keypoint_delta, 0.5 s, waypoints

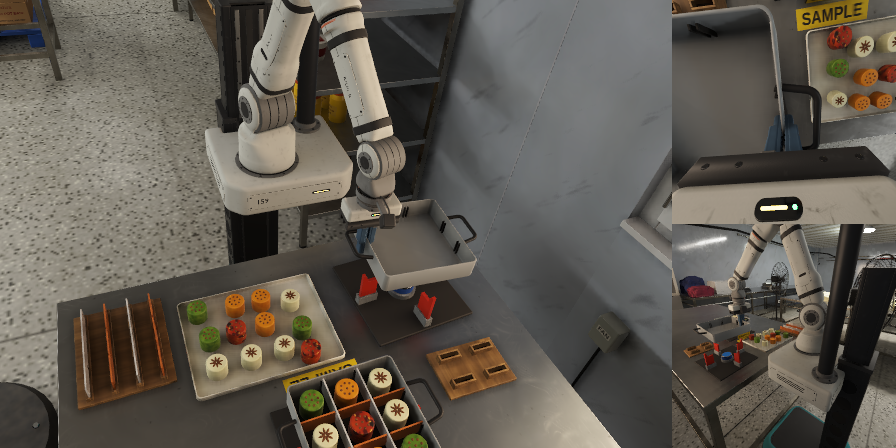R 119 745 768, -2 100 -1, -95 -2 -31, 3. Base. Camera 933, 5 67 74, 100 -8 0

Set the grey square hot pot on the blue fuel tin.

R511552516501500503511501502 B500500500
